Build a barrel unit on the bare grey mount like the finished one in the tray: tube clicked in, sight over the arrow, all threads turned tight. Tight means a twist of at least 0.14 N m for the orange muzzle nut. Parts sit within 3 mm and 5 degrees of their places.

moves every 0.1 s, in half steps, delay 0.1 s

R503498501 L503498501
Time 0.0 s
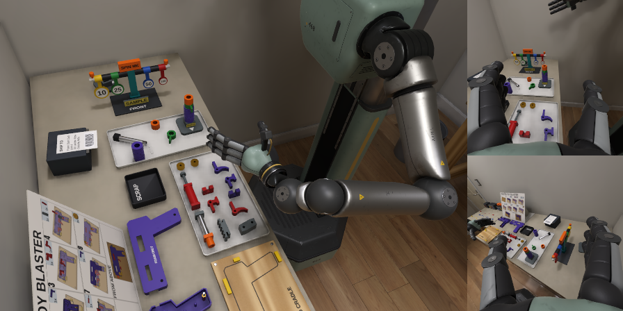C549 R466617535447529421420512558126t500425645i523574647m500574647r477574647e570558610 L514662407451507587587510548126t500576645i523426647m500426647r477426647e625660362

B502503504
B506509515
L501500497 B511518529
B516527543
B521535555
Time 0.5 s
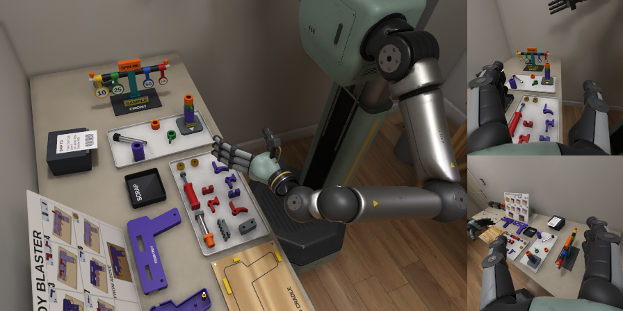C549 R462618517453529416415513552126t500425645i523574647m500574647r477574647e560558599 L520661394444507583583510555126t500576645i523426647m500426647r477426647e634660356

B524541564
B526544569
B526546572
B526545571
B525544569
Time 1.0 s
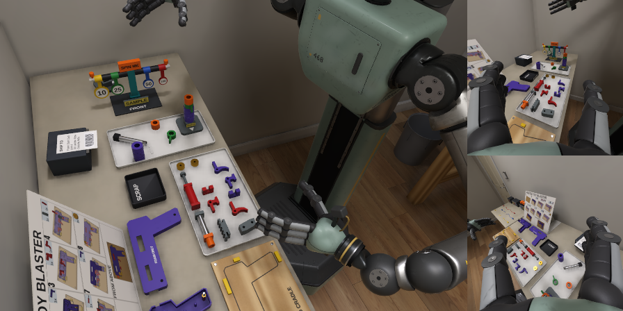C549 R459618450476529407405513528126t500425645i523574647m500574647r477574647e532558556 L547662346425507566566510575126t500576645i523426647m500426647r477426647e667660340

B523540563
B519534554
B515526542
B511517529
B506508514
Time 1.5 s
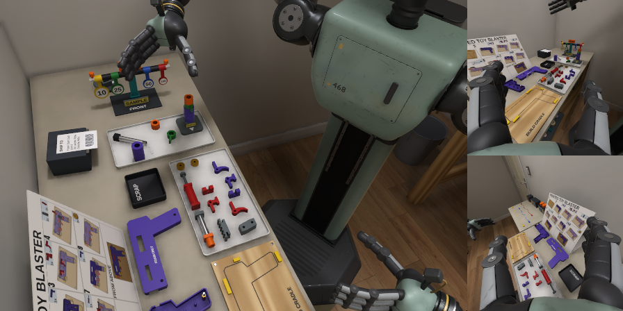C549 R469617404494530405401512510126t500425645i523574647m500574647r477574647e520557523 L574662318414506551551510585126t500576645i523426647m500426647r477426647e692660335

hold
hold
hold
hold
hold
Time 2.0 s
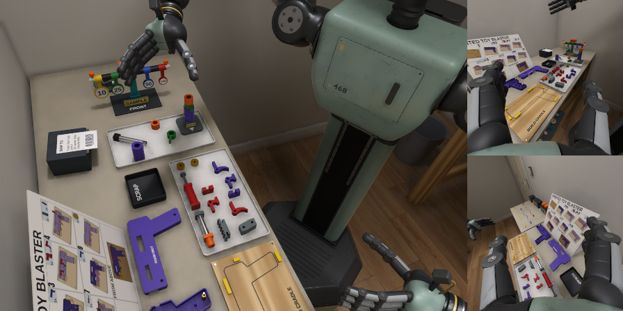C549 R468617404494529405401512510126t500425645i523574647m500574647r477574647e520558522 L574662319414507550551510586126t500576645i523426647m500426647r477426647e693660335

hold
hold
hold
hold
R493502499500506491500e493512508
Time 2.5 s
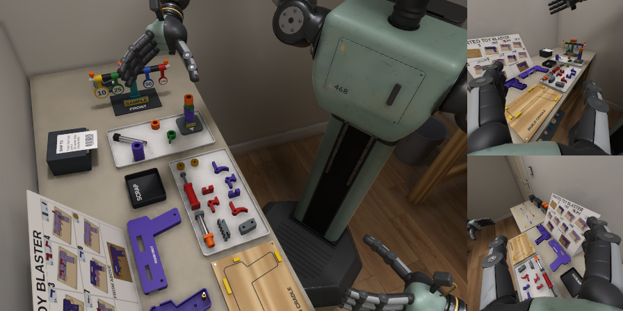C549 R468617404494529405401512510126t500425645i523574647m500574647r477574647e520558521 L574662318414507550551510586126t500576645i523426647m500426647r477426647e693660335

R480506496503514479500t500504500i500496500m500496500r500496500e487522515
R465512492505522464500t500507500i500493500m500493500r500493500e478530515
R452518492508530452500t500510500i500490500m500490500r500490500e470528507
R446520488509536445500t500510500i500490500m500490500r500490500e467512491
R441520488509540440500t500509500i500490500m500490500r500490500
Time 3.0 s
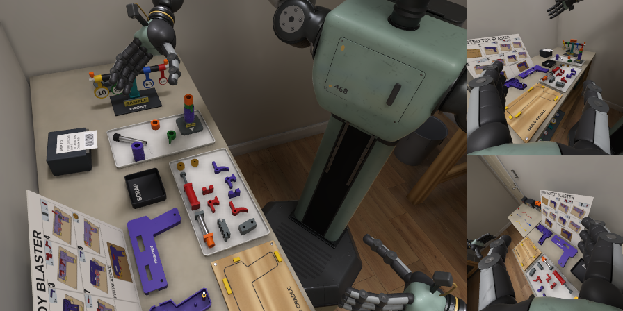C549 R457622401485539409417545532110t500434646i523563647m500563647r477563647e513564523 L574662318414507550551510586126t500576645i523426647m500426647r477426647e693660335

R442524490507542439500t500507499i500489499m500489499r500489499
R444528493505542440500t500506499i500489499m500489499r500489499
R445534500500546440500t500506500i500496500m500496500r500496500
R444538504499548441500t500507499i500496500m500496500r500496500
R445540506497550442500t500508499i500497500m500497500r500497500
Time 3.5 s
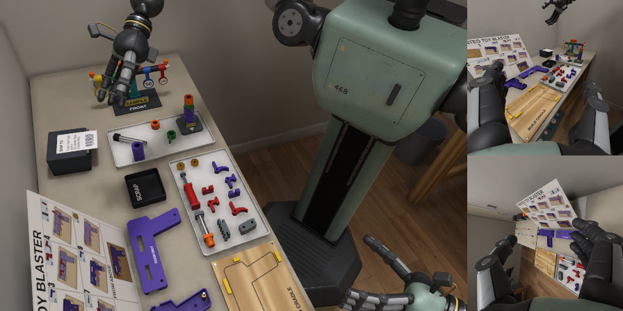C549 R441631400476553419472577558090t500444645i523551647m500551647r477551647e503565517 L574662318414507550551510586126t500576645i523426647m500426647r477426647e693660335

R446542508496550444500t500509501i500491500m500491500r500491500
R453544513493550448500t500498500i500499500m500499500r500499500
R458546518490552447500t500499500i500500501m500500501r500500501
R459550521490552447500t500502500i500500501m500500501r500500501
R460550523491552449500t500503500i500501500m500501500r500501500
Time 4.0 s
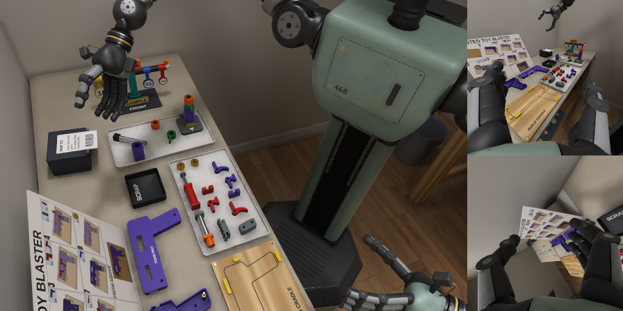C549 R427644403470563428541577549082t500448645i523548647m500548647r477548647e493573514 L574662318414507550551510586126t500576645i523426647m500426647r477426647e693660335

R465554528489554450500
R469556532489556450500
R475558536489556450500
R479556539490556451500e482528495
R484558541493558452500
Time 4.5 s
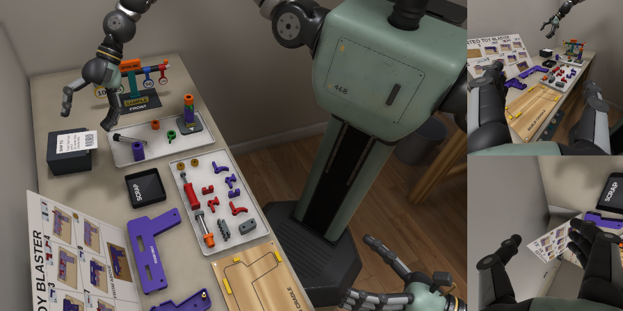C549 R419660412467572439587548509080t500450645i523548647m500548647r477548647e487582514 L574662318414507550551510586126t500576645i523426647m500426647r477426647e693660335

R489558543495560452500
R495558546495560452500
R499558549496560455500
R503556549499562456500e488514494
R510556549502564457500e487512491
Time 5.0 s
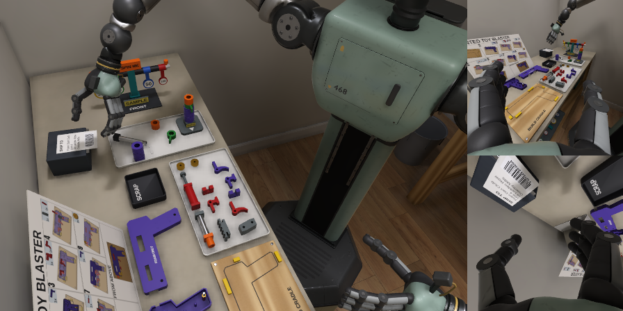C549 R417677425471584454589506454080t500450645i523548647m500548647r477548647e484589513 L574662318414507550551510586126t500576645i523426647m500426647r477426647e693660335

R515552550504564461500
R519552551506564462500
R524550551509564463500
R528548549511564466500
R533546551514566469500
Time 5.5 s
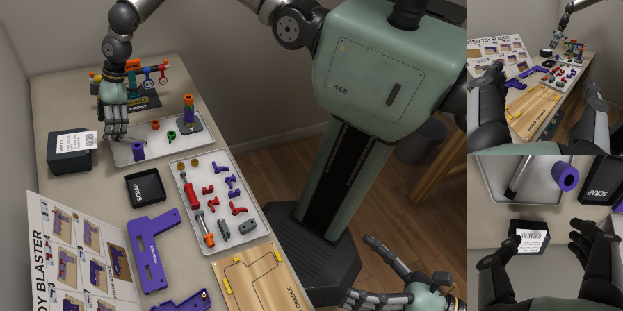C549 R422692439481595475545486412080t500450645i523548647m500548647r477548647e480596511 L574662318414507550551510586126t500576645i523426647m500426647r477426647e693660335

R537544549517566470500
R537538545518560474500e482544484
R535534541518552476500e482510475
R531526534513542481500e485488472
R523518525509532487500
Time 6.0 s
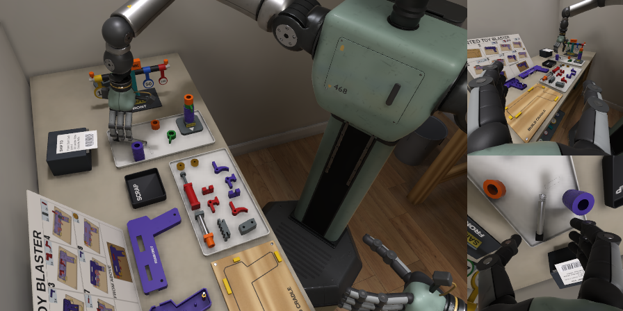C549 R431703451497600497491497400080t500450645i523548647m500548647r477548647e476602507 L574662318414507550551510586126t500576645i523426647m500426647r477426647e693660335

R516510515507520492500
R508502507
hold
hold
hold
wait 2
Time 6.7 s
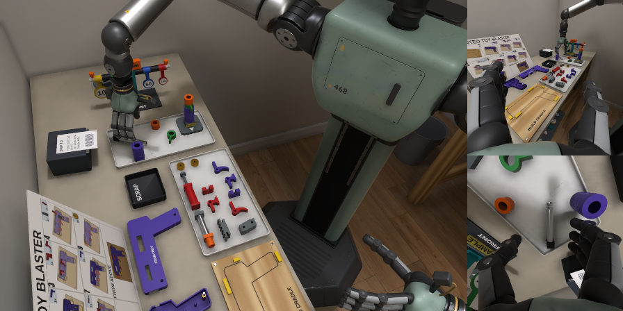C549 R433704453500600500482500402080t500450645i523548647m500548647r477548647e475601505 L574662318414507550551510586126t500576645i523426647m500426647r477426647e693660335

hold
R504496503
hold
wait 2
R507514506500502500500t500503500i500497500m500497500r500497500
R510530511498504501500t500505500i500495500m500495500r500495500
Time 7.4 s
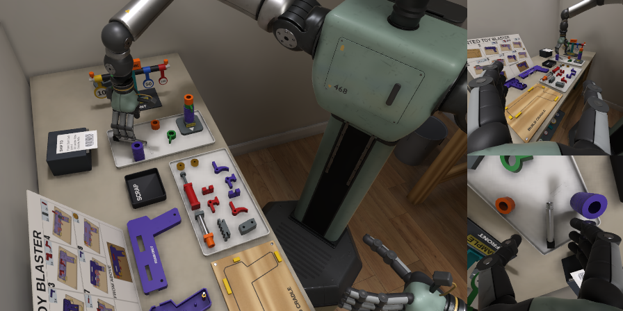C549 R433704453500600500482500402080t500450645i523548647m500548647r477548647e475602505 L574662318414507550551510586126t500576645i523426647m500426647r477426647e693660335

R510544511
R508548507i500495500m500495500r500495500
R506544504t500502500i500495500m500495500r500495500
R502532499t500502500i500495500m500495500r500495500
R502518499t500502500i500495500m500495500r500495500
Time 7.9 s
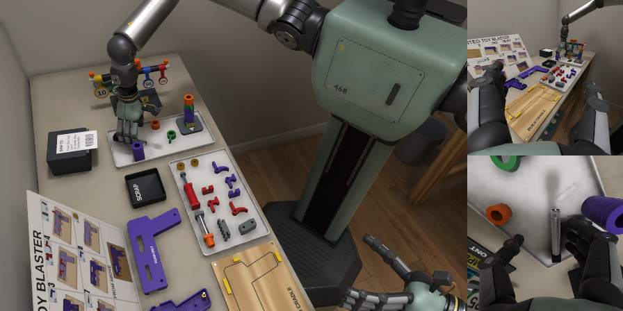C549 R434716455500600500481500402069t500454645i523541647m500541647r477541647e474604503 L574662318414507550551510586126t500576645i523426647m500426647r477426647e693660335

Rt500504500i500495500m500495500r500495500
Rt500505500i500495500m500495500r500495500
Ri500495500m500495500r500495500
Rt500505500i500495500m500495500r500495500
Rt500505500i500495500m500495500r500495500
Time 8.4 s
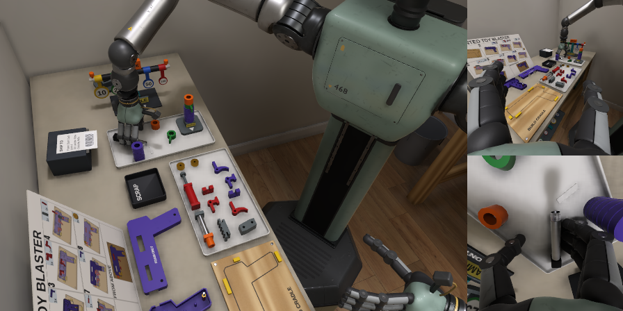C549 R434718455500600500481500402059t500458645i523535647m500535647r477534647e474604503 L574662318414507550551510586126t500576645i523426647m500426647r477426647e693660335

Rt500505500i500495500m500495500r500495500
Rt500505500i500495500m500495500r500495500
Rt500505500i500495500m500495500r500495500
Rt500505500i500495500m500495500r500495500
Rt500505500i500495500m500495500r500495500
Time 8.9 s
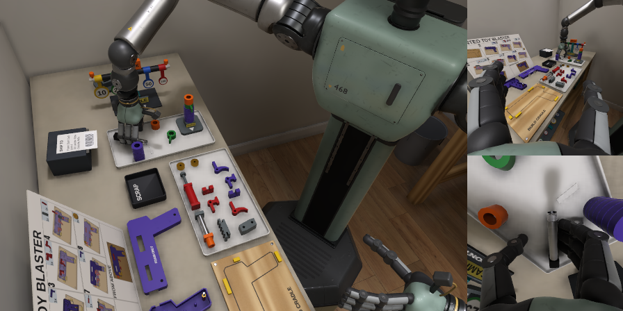C549 R434717455500600500481500402048t500462645i523528647m500528647r477528647e474604503 L574662318414507550551510586126t500576645i523426647m500426647r477426647e693660335

Rt500505500i500495500m500495500r500495500
Rt500505500i500495500m500495500r500495500
Rt500505500i500495500m500495500r500495500
Rt500506500i500495500m500495500r500495500
Ri500495500m500495500r500495500
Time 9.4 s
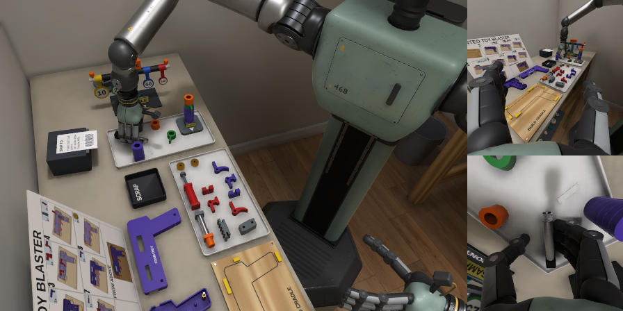C549 R434717455500600500481500402037t500465645i523521647m500521647r477521647e474604503 L574662318414507550551510586126t500576645i523426647m500426647r477426647e693660335

Rt500506500i500495500m500495500r500495500
Rt500506500i500495500m500495500r500494500
Rt500506500i500495500m500495500r500494500
Rt500506500i500495500m500495500r500494500
Rt500506500i500495500m500494500r500494500
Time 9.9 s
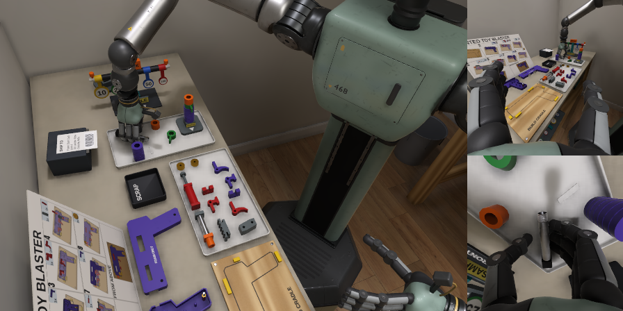C549 R434717455500600500481500402025t500470646i523514647m500514647r477513647e474604503 L574662318414507550551510586126t500576645i523426647m500426647r477426647e693660335

Rt500506500i500494500m500494500r500494500
Rt500507500i500494500m500494500r500494500
Rt500507500i500494500m500494500r500495500
Rt500507499
Rt500512496i500495497m500494497r500494497
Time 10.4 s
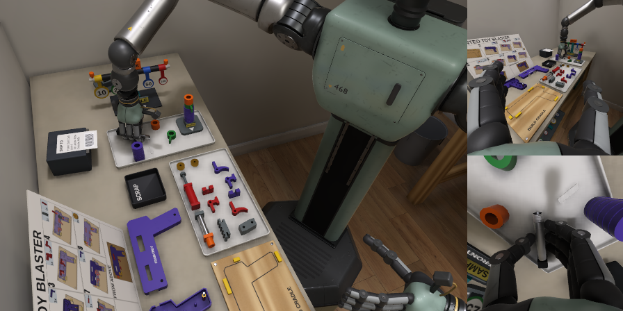C549 R434717455500600501481500402013t500475646i523506647m500506647r477506647e474604503 L574662318414507550551510586126t500576645i523426647m500426647r477426647e693660335

Rt500530486i500486492m500486492r500485492
Rt500544472i500478487m500477486r500477486
Rt500546468i500476486m500476485r500475485
Rt500545469
Rt500543471
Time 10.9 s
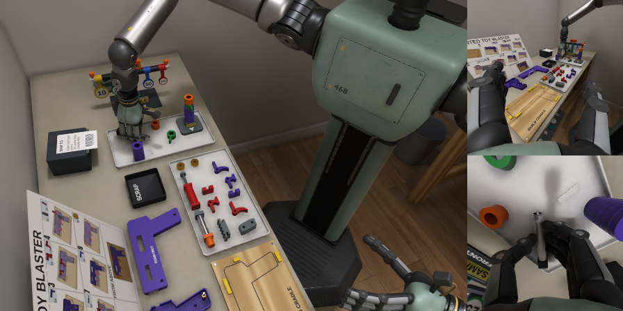C549 R434717455500600500481500402008t500479644i523505646m500505646r477505646e474604503 L574662318414507550551510586126t500576645i523426647m500426647r477426647e693660335

Rm500475485
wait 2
R501492502
R501480502500502500500
R499472507500504500500
R494472512498508501500t500528481i500487492m500479488r500485491e514526529
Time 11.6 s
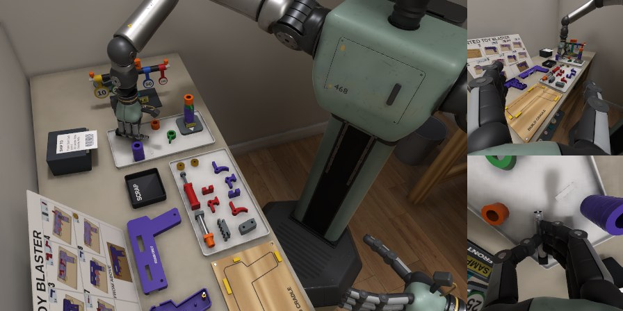C549 R434714455500600500480500402000t500497636i523489637m500504646r477489638e475605505 L574662318414506550551510586126t500576645i523426647m500426647r477426647e693660335

R491460509496508502500t500520487i500497500m500473485r500498500e516534530
R494460510498508501500t500481512i500521513m500496499r500522513e511520519
R496472506499506503500t500482513
R502488504501502502500t500487512
Rt500470510
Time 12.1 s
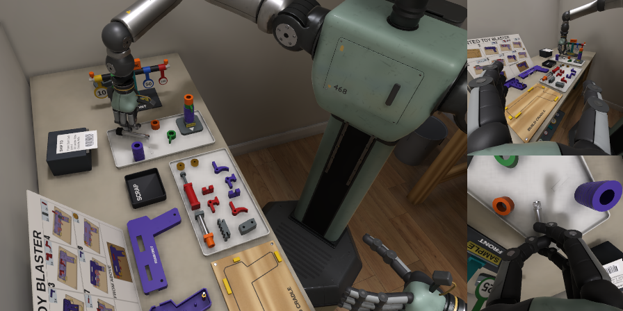C549 R432707456498600498474498404000t500493641i523499645m500507648r477499644e477609510 L574662318414507550551510586126t500576645i523426647m500426647r477426647e693661335

Rt500444502
Rt500451498
Rt500471495
Rt500493496
Rt500504498
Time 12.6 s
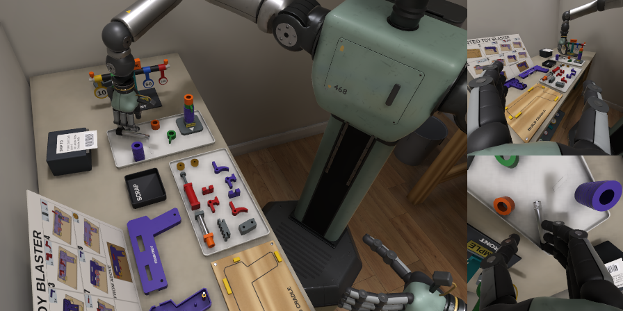C549 R432707456498600499474498403044t500442646i523503646m500504646r477503646e477610510 L574662318414507550551510586126t500576645i523426647m500426647r477426647e693661335

Rt500508499
Rt500510499
Rt500509499
Rt500507500
Rt500506500
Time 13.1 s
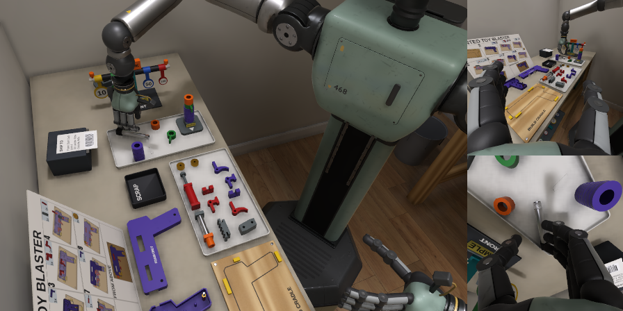C549 R432707456498600499474498403033t500453645i523503646m500504646r477503646e477610510 L574662318414507550551510586126t500576645i523426647m500426647r477426647e693661335

Rt500506500
Rt500505500
Rt500505500
Rt500505500
Rt500505500
Rt500505500
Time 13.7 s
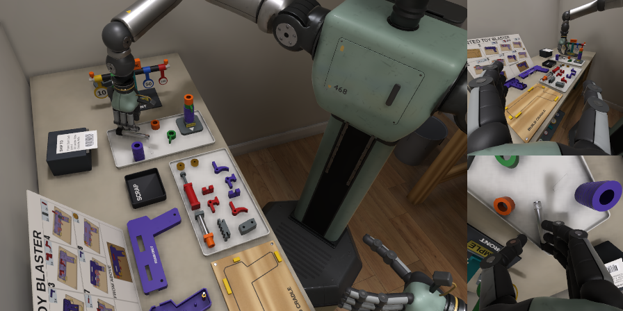C549 R432707456498600499474498403024t500463645i523503646m500504646r477503646e477610510 L574662318414507550551510586126t500576645i523426647m500426647r477426647e693661335

Rt500505500
Rt500505500
Rt500505500
Rt500505500
Rt500505500
Rt500505500
Rt500505500
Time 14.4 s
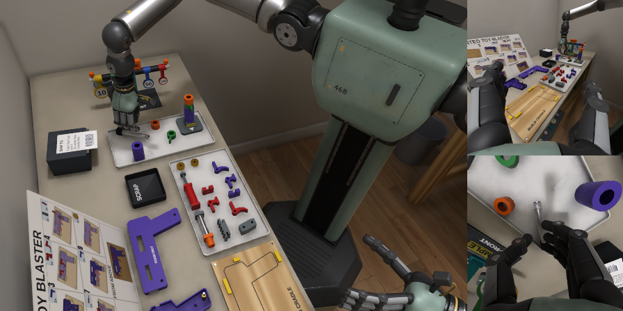C549 R432707456498600499474498403016t500471645i523503646m500504646r477503646e477610510 L574662318414507550551510586126t500576645i523426647m500426647r477426647e693661335

Rt500505500
Rt500505500
Rt500505500
Rt500505500
Rt500505500
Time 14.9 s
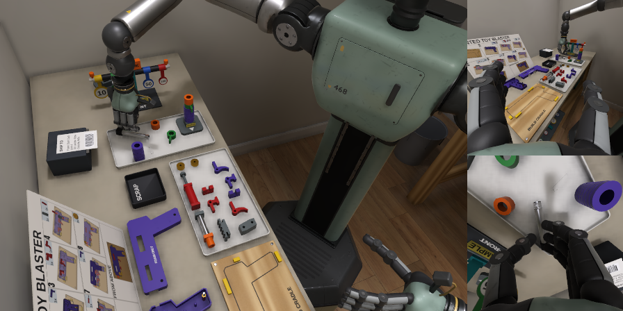C549 R432707456498600499474498403009t500478645i523503646m500504646r477503646e477610510 L574662318414507550551510586126t500576645i523426647m500426647r477426647e693661335

Rt500505500
Rt500505500
Rt500505500
Rt500505500i500506500m500505500r500506500
Rt500501500i500511500m500510500r500512500
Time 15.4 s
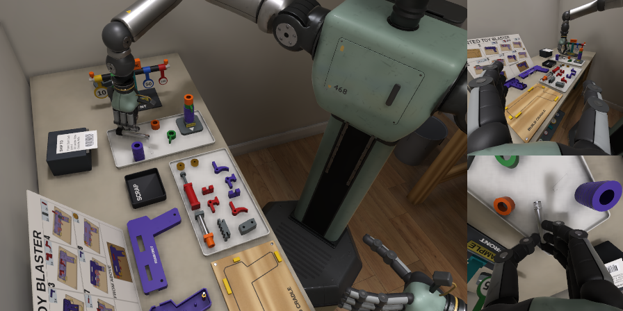C549 R432707456498600499474498403003t500484645i523504646m500505646r477504646e477610510 L574662318414507550551510586126t500576645i523426647m500426647r477426647e693661335

Rt500496500i500514500m500513500r500514500
Rt500491500i500514500m500514500r500514500
Rt500489500i500513500m500513500r500513500
Rt500488500i500512500m500513500r500512500
Rt500490500i500510500m500510500r500510500
